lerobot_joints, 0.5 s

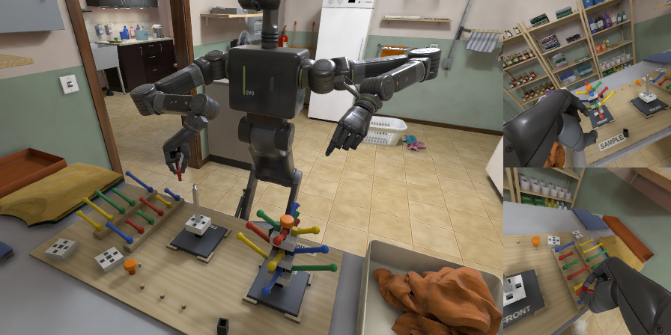R joints 71 29 -80 114 40 -115 127, 453 -122 184, 13 11 -99, 61 -79 -1, 0, tips 15 36 124, 16 58 125, 6 44 69, -10 40 61, -21 39 55. L joints 58 110 -60 137 80 -28 44, 354 330 312, 25 -34 -91, -96 0 -26, 18, tips 15 -24 124, 15 -69 125, 7 -43 74, -10 -40 66, -21 -39 59. Torso joints 375. Base. Camera 1061 395 644, -80 -34 -50, -40 92 2
{"right_j1.pos": 70.7, "right_j2.pos": 29.2, "right_j3.pos": -79.6, "right_j4.pos": 113.7, "right_j5.pos": 39.7, "right_j6.pos": -114.7, "right_j7.pos": 127.4, "right_grip.pos": 0, "right_thumb_x.pos": 14.8, "right_thumb_y.pos": 36.2, "right_thumb_z.pos": 123.5, "right_index_x.pos": 16.2, "right_index_y.pos": 58.1, "right_index_z.pos": 125.2, "right_middle_x.pos": 6.5, "right_middle_y.pos": 43.7, "right_middle_z.pos": 68.7, "right_ring_x.pos": -9.9, "right_ring_y.pos": 39.9, "right_ring_z.pos": 60.8, "right_little_x.pos": -20.5, "right_little_y.pos": 38.6, "right_little_z.pos": 54.6, "left_j1.pos": 58.3, "left_j2.pos": 110.0, "left_j3.pos": -60.2, "left_j4.pos": 136.6, "left_j5.pos": 80.1, "left_j6.pos": -28.1, "left_j7.pos": 44.0, "left_grip.pos": 18, "left_thumb_x.pos": 15.2, "left_thumb_y.pos": -23.5, "left_thumb_z.pos": 123.9, "left_index_x.pos": 15.1, "left_index_y.pos": -69.4, "left_index_z.pos": 125.1, "left_middle_x.pos": 6.6, "left_middle_y.pos": -42.9, "left_middle_z.pos": 73.7, "left_ring_x.pos": -9.6, "left_ring_y.pos": -39.7, "left_ring_z.pos": 65.9, "left_little_x.pos": -21.3, "left_little_y.pos": -38.9, "left_little_z.pos": 59.5, "t1.pos": 375.3, "forward.pos": 0.0, "left.pos": 0.0, "turn_left.pos": 0.0}

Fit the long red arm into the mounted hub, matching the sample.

{"right_j1.pos": 90.4, "right_j2.pos": 4.9, "right_j3.pos": -100.1, "right_j4.pos": 85.0, "right_j5.pos": 71.3, "right_j6.pos": -112.3, "right_j7.pos": 160.5, "right_grip.pos": 0, "right_thumb_x.pos": 20.2, "right_thumb_y.pos": 71.3, "right_thumb_z.pos": 104.2, "right_index_x.pos": 23.8, "right_index_y.pos": 22.1, "right_index_z.pos": 103.2, "right_middle_x.pos": 6.4, "right_middle_y.pos": 43.6, "right_middle_z.pos": 69.1, "right_ring_x.pos": -10.1, "right_ring_y.pos": 40.1, "right_ring_z.pos": 60.8, "right_little_x.pos": -19.9, "right_little_y.pos": 38.5, "right_little_z.pos": 54.4, "left_j1.pos": 58.2, "left_j2.pos": 110.0, "left_j3.pos": -59.6, "left_j4.pos": 136.6, "left_j5.pos": 80.6, "left_j6.pos": -28.3, "left_j7.pos": 43.9, "left_grip.pos": 19, "left_thumb_x.pos": 15.3, "left_thumb_y.pos": -23.4, "left_thumb_z.pos": 123.9, "left_index_x.pos": 15.0, "left_index_y.pos": -69.8, "left_index_z.pos": 125.0, "left_middle_x.pos": 6.6, "left_middle_y.pos": -43.1, "left_middle_z.pos": 74.0, "left_ring_x.pos": -9.6, "left_ring_y.pos": -39.7, "left_ring_z.pos": 66.1, "left_little_x.pos": -21.2, "left_little_y.pos": -38.9, "left_little_z.pos": 59.5, "t1.pos": 373.5, "forward.pos": -0.1, "left.pos": 0.0, "turn_left.pos": 0.0}
